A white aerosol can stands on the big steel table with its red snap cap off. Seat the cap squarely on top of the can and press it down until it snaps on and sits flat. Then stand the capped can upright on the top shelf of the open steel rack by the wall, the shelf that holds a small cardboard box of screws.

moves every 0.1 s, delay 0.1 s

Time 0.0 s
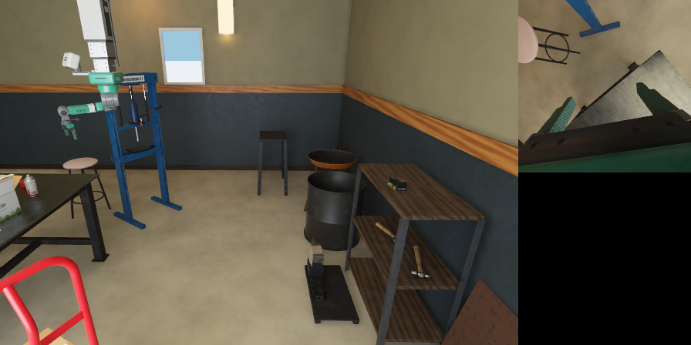C521 R103665871495597522584516449110e181601900

hold
B504500500
B515500500
B530499500
B545499500
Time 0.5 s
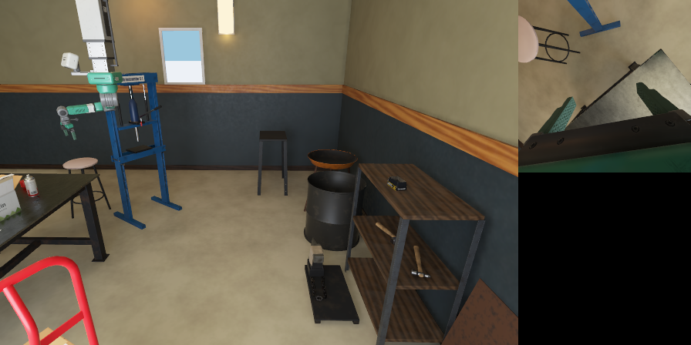C521 R101665871495597522584516449110e179601900

B555500500
B560499500
B561499500
B558499499
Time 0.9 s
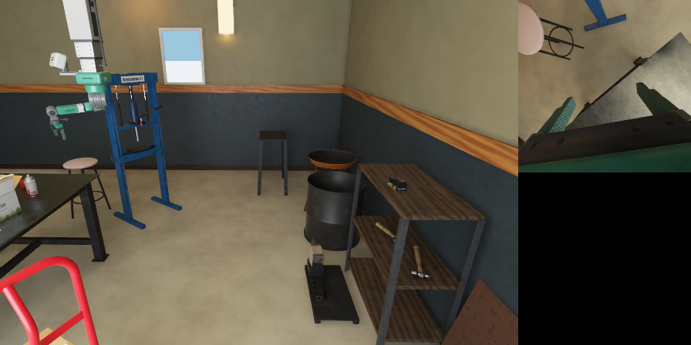C521 R076665871495597522584516449110e158601900

B551499499
B539499500
B525500500
hold
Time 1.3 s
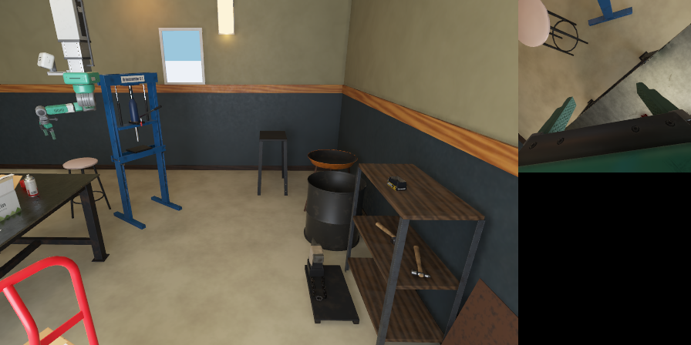C521 R056664872495597522584516449110e136601901

hold
hold
hold
hold
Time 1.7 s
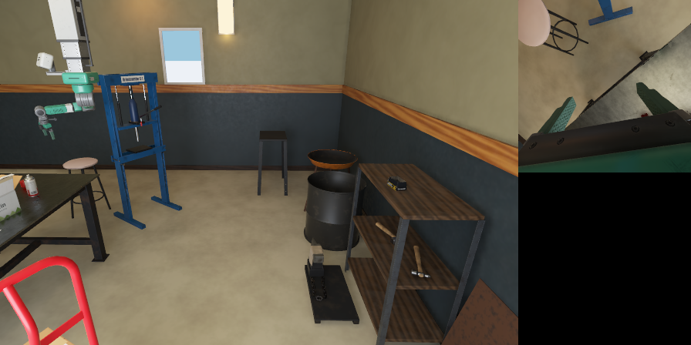C521 R056665872495597522584516449110e134601901

R500501499500499500500
R500504494502494501500
R499509487505489502500
R499514478507482504500
R498517473509477505500
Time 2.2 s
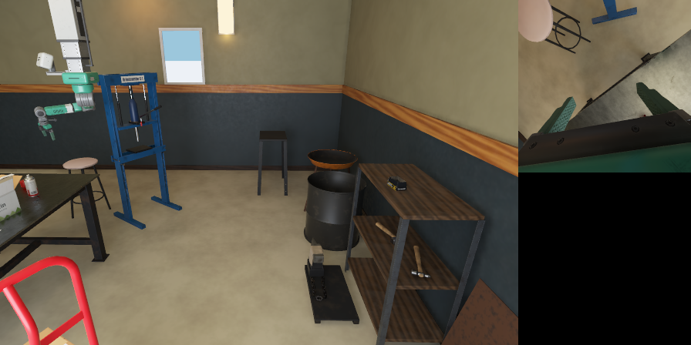C521 R056666869492597525588519456110e133602900

R499519469510474505500
R498520468511474505500
R498520468510474505500
R498519468510474505500e485499491
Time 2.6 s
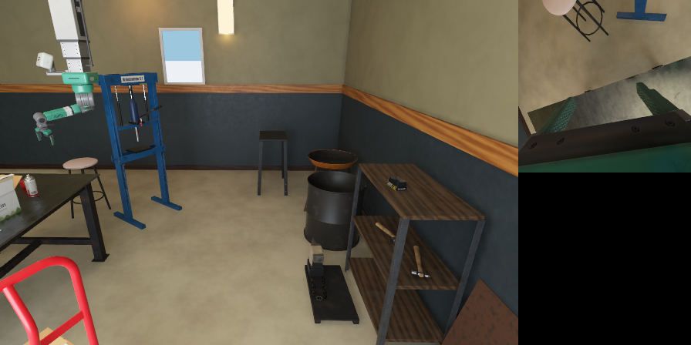C521 R055674858476592532595528490110e130603898

R498519467510473505500
R498520466511473505500
R498520466511473505500
R498520466510474505500
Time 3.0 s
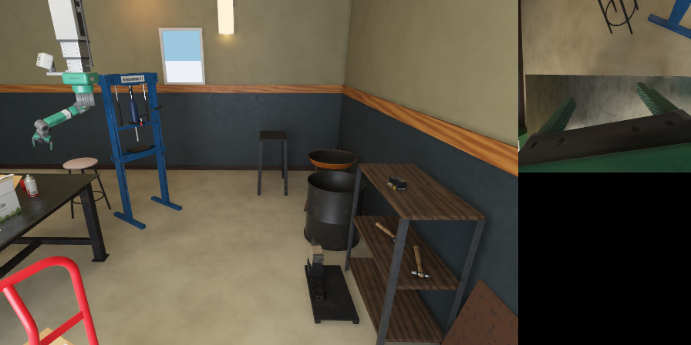C521 R054681845458584533590533529110e124603894

R498519466510474505500
R499520465510473505500
R499519465510473505500
R499520465510473505500
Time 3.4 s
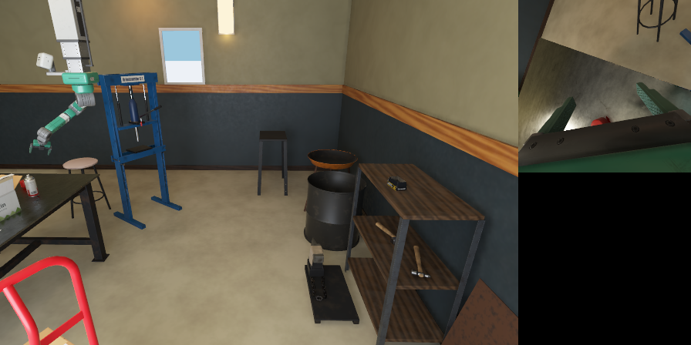C521 R053689831441576526570532563110e117605887

R499519465510474505500
R500520464510474505500
R500519465510474505500
R500520464511473505500e488509479
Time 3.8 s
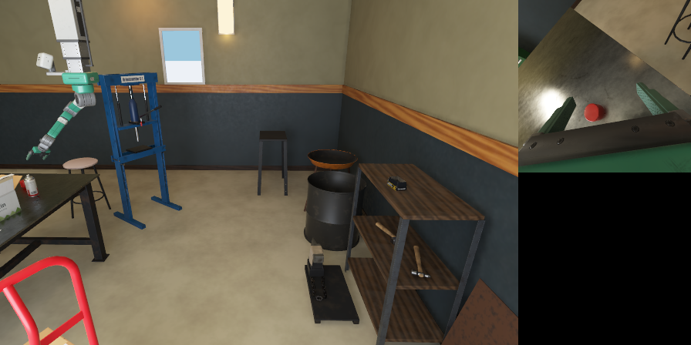C521 R053697817429569513540525588110e110607879

R500520464511473505500e498518485
R501521463510473505500e505525489
R501525464510474505500e509529490
R498530464510474505489e509530487
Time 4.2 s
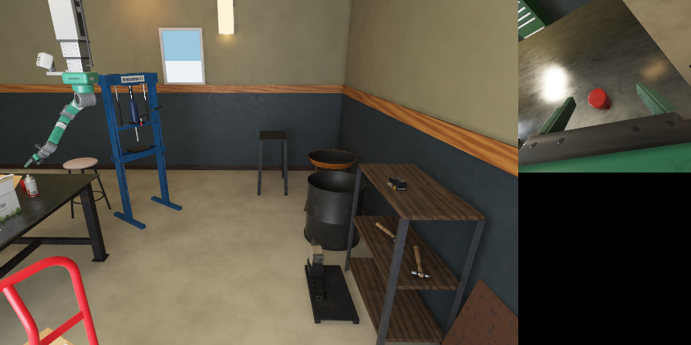C521 R053705803423563495504512599110e108614872

R494540470508480504500e513536483
R490547479505486503500e515538479
R491544488502493501500e513533479
R492534495e512526484
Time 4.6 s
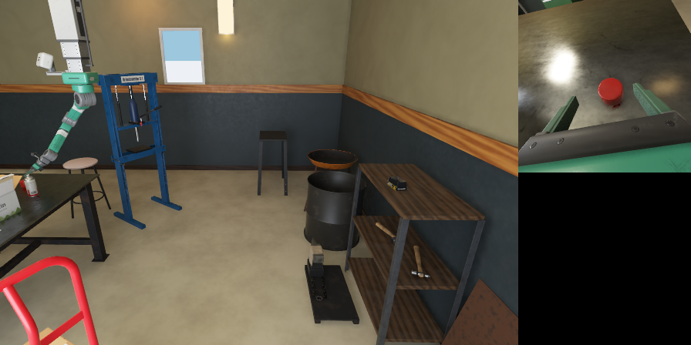C521 R051720791423560480475500597099e112627865

R494519499e509516492
hold
hold
hold
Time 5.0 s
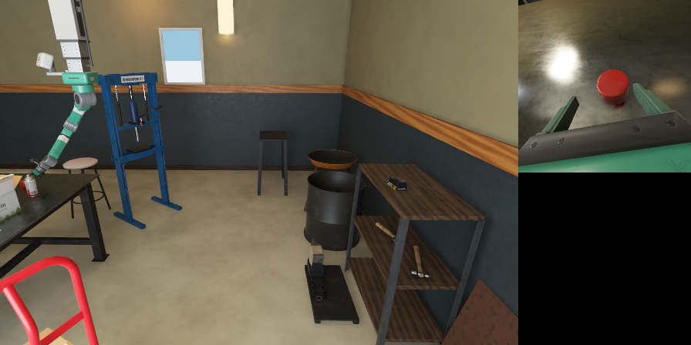C521 R049730789423560478473500596099e115634861

hold
R491506502
R481513504
R473518503
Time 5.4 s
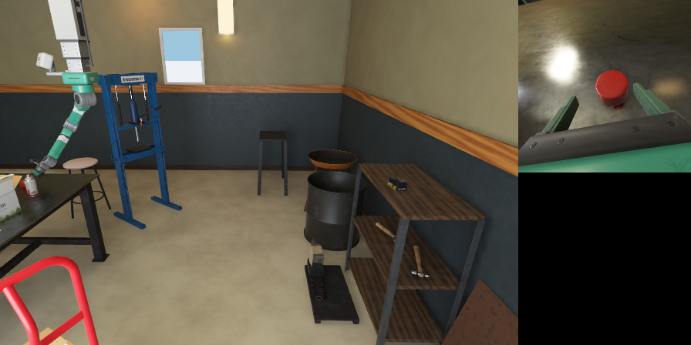C521 R046731790423560479473500596099e115635860

R473519501
R477517499
R483513498
R491507498
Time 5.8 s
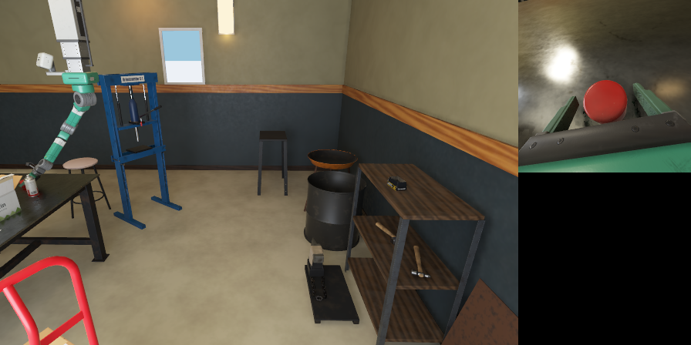C521 R037737790423560478473500596099e114638852

hold
hold
R500500500500500500460
R500500500500500500460
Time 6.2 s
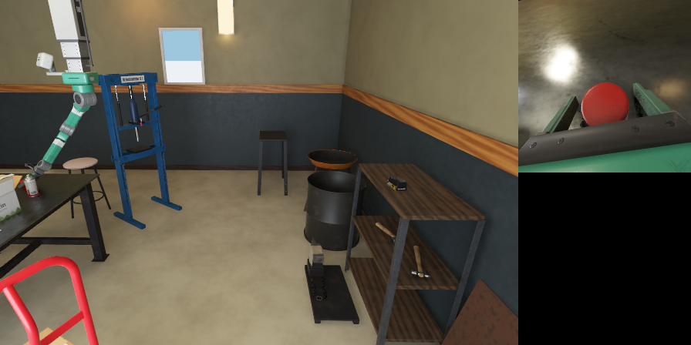C521 R035739790423560478473500596099e114639849

R500501500500500500460
R500500500500500500478
hold
hold
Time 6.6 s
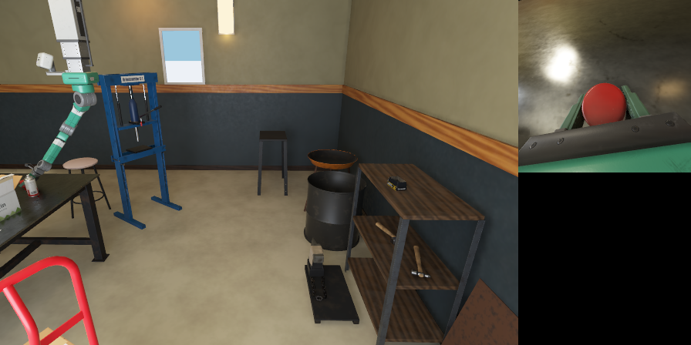C521 R035739790423560478473500596060e114639849

hold
hold
R503488500500500500494
R507474499
R511459498
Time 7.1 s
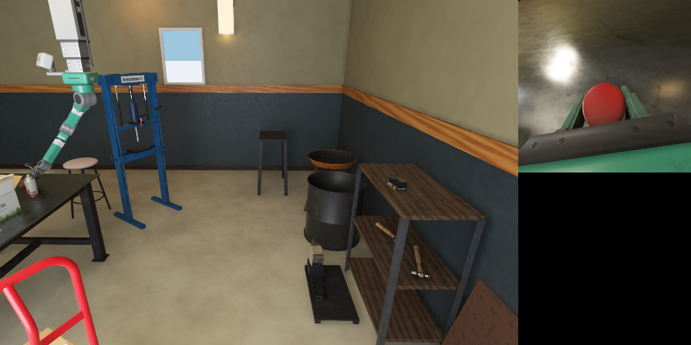C521 R035738789423560478473500596059e114638850

R515452496
R520449496500498500500
R525450495500497500500
R531453493500496500500
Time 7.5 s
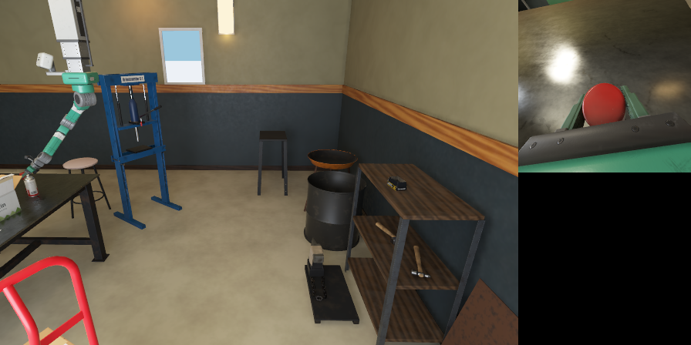C521 R040723789423560478473500596058e110628862

R537457491500495500500
R543463490500493500500
R546468490499492500500
R548474488499492501500
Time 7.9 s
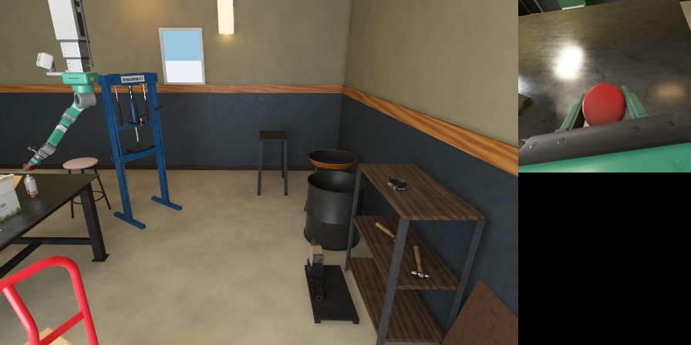C521 R055703786425561473466500594058e110618872

R549479488500491501500
R543486489500492500500
R532491492500494500500
R518495495
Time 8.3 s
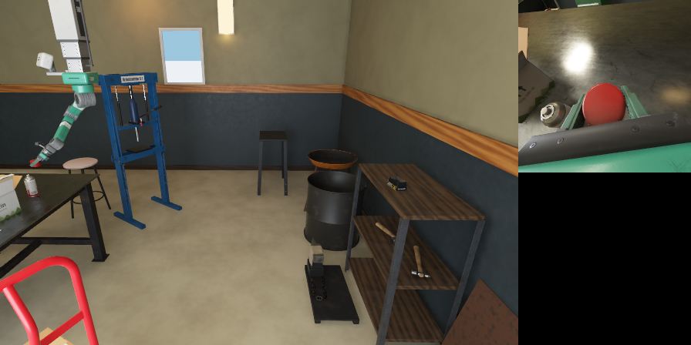C521 R074694781428560465456500590058e111615876

R508498498500498500500
hold
hold
hold
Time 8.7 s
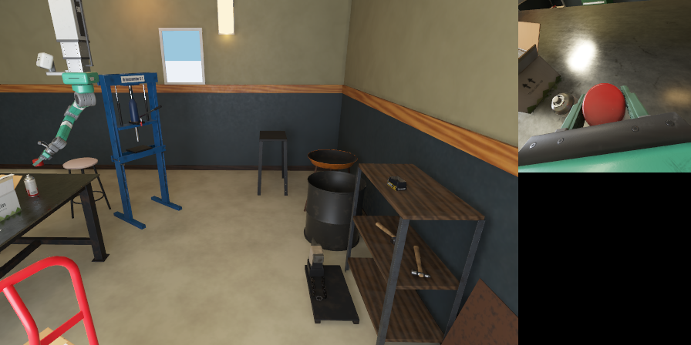C521 R079693780429560462453500588058e112614877

R500500485500500500492
R501500469
R503500451
R504500445
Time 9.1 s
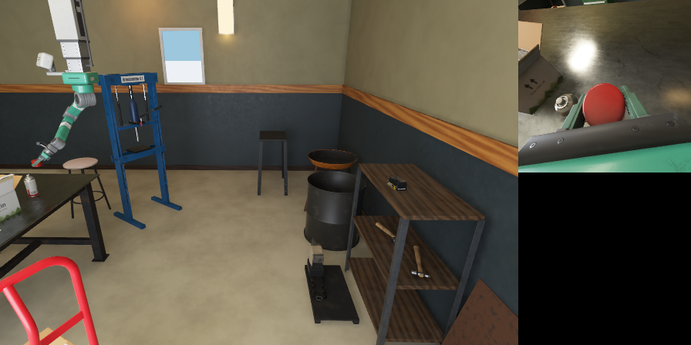C521 R079693775430560462453500588058e110617873

R504500441
R504502443
R504512457
R503522472
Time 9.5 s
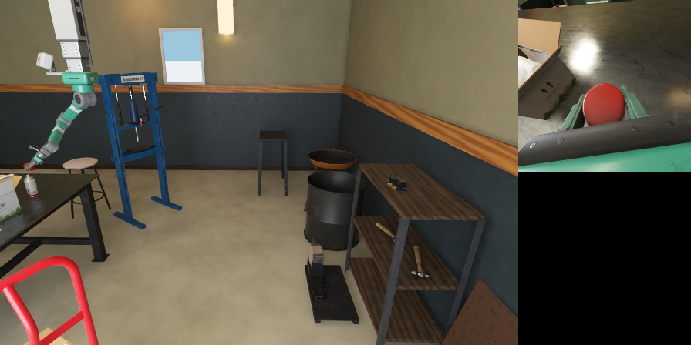C521 R080693755430560462453500588058e105626854

R501525489
R500522497499500500500
R500518501
R500515501
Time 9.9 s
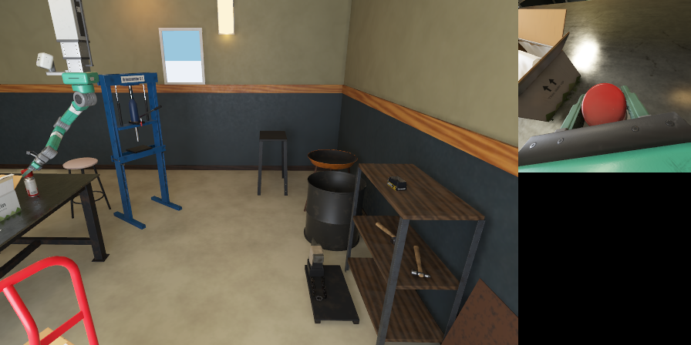C521 R081702745429560462453500588060e107632845

R500511500500500500492e505506499
R500507500e505505500
R500506501500500500492
R500507501
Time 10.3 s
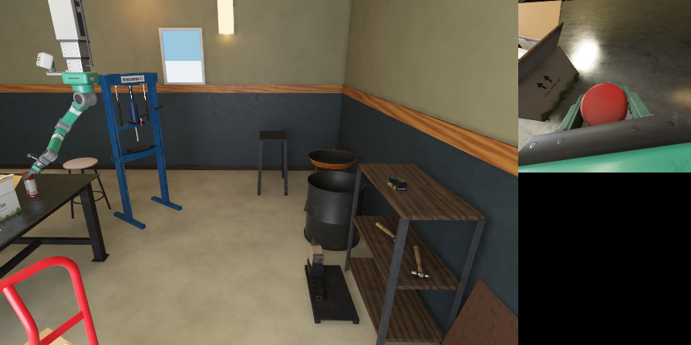C521 R081706745429560462453500588063e109635845

R500509501
R500510502
hold
R500509502
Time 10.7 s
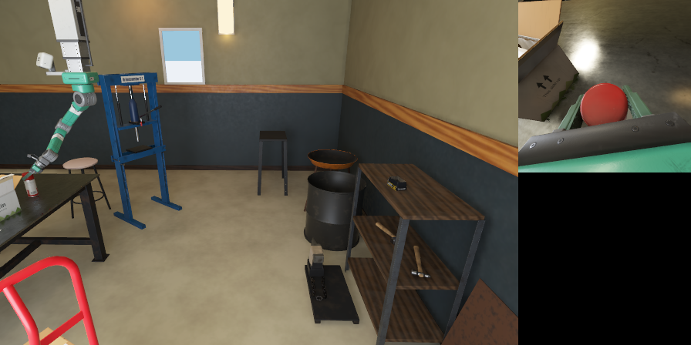C521 R081707745429560462453500588064e109635845

R500506502
R500501502
R500498502
R500495502
R500495500
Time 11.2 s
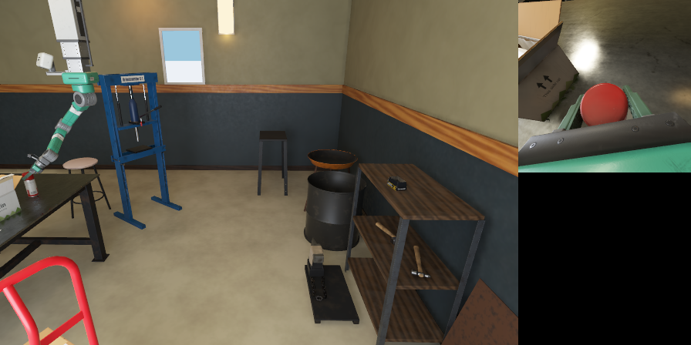C521 R081707746429560462453501588064e109635845

hold
hold
hold
R500502500
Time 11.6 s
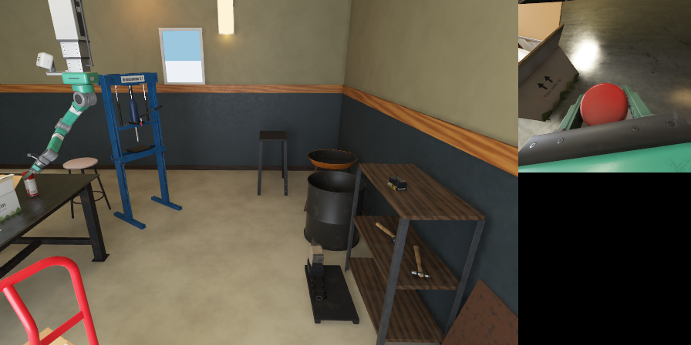C521 R081706746429560462453500588064e108634845

R500504501500500500522
hold
R501501500
hold
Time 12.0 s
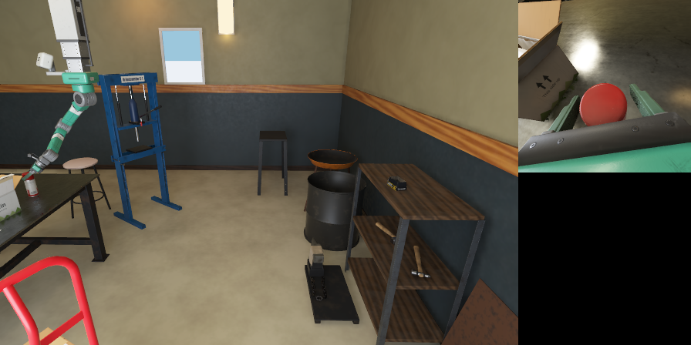C521 R081706746429560462453500588086e109635845

R501502500500500500504
R501506501498500504500
R502512502496500508500
R504522502495500510500
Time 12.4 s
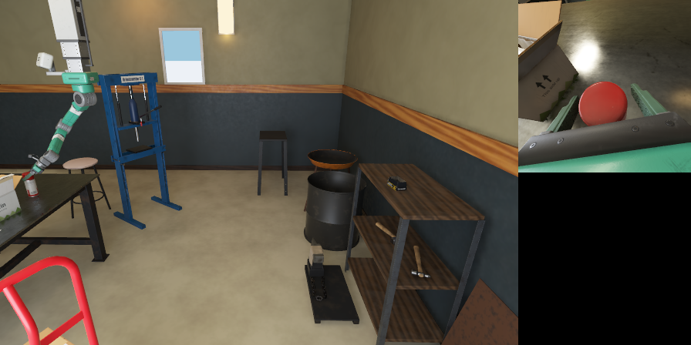C521 R081708746427557461453500588090e109635845

R503529501496500508500
R502528500498500505500
R500521500
R499512501
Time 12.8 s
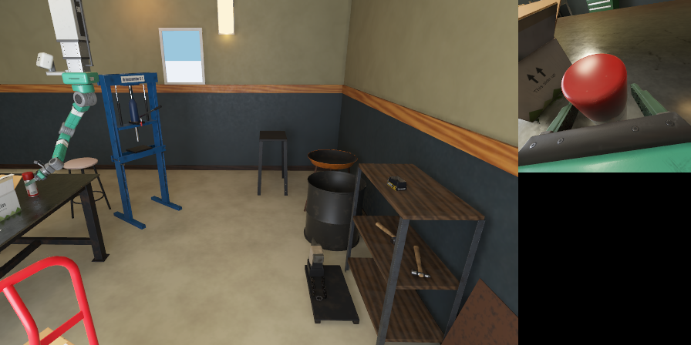C521 R082717746423548459453500588090e115642842

R500505500500500500500
hold
R500500500500500500460
R500500500500500500460
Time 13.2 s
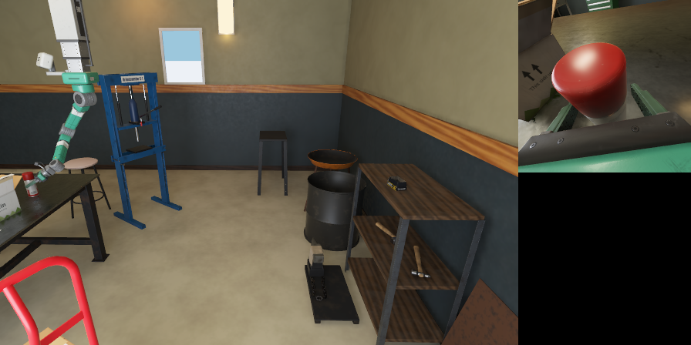C521 R082720746422548459453500588090e116643841

R500500500500500500460
R500500500500500500474
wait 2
R500487500
R500472500499500500500
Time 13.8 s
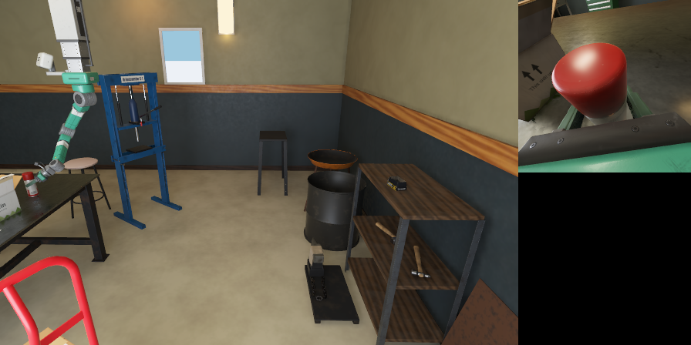C521 R082720746422547459453500588065e116643841

R499455500
R499446500499499501500
R500440500500497501500
R501439500500495501500
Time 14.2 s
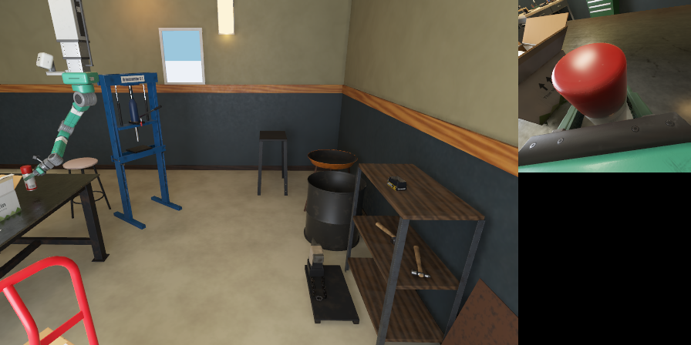C521 R082705746423548458452500588065e112637846

R502439500500494501500
R502439500499492501500
R502440500499491500500
R503442500500490500500e485462519
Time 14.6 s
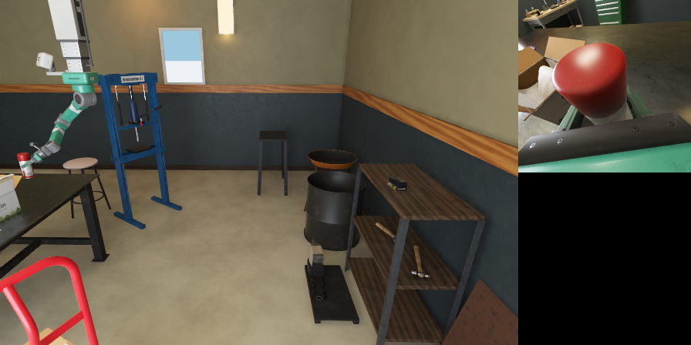C521 R083682747426547452446500584065e104625853

R503450499500491500500
R503461499499492501500
R501477499
R500491500
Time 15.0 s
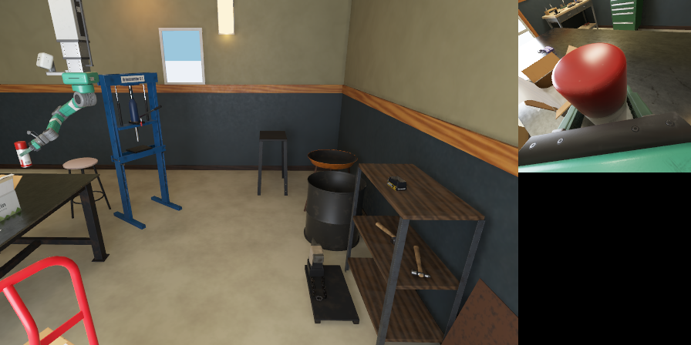C521 R084662747433547443436500577065e099611860

hold
hold
hold
B498500501
B495500504
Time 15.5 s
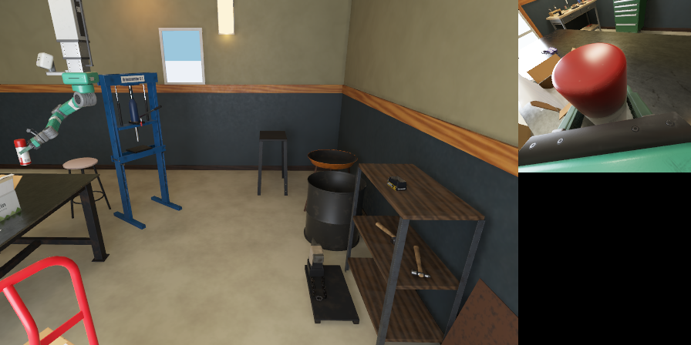C521 R084660747433547442435500576065e099610861

B490500508
B484500513
B478501518
B473501523
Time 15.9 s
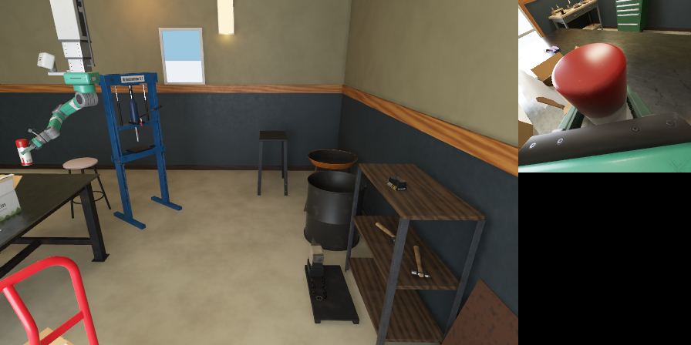C521 R088660745434547441434500575065e102610859

B467501527
B462503530
B457504534
B452505538
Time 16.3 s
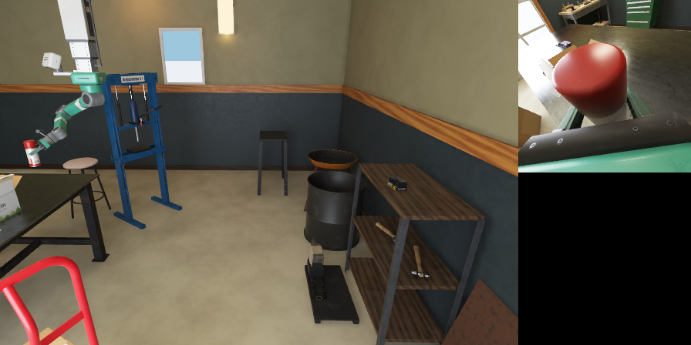C521 R109660738439547436428500569065e113610853

B448507542
B444510545
B440512547
B437515549
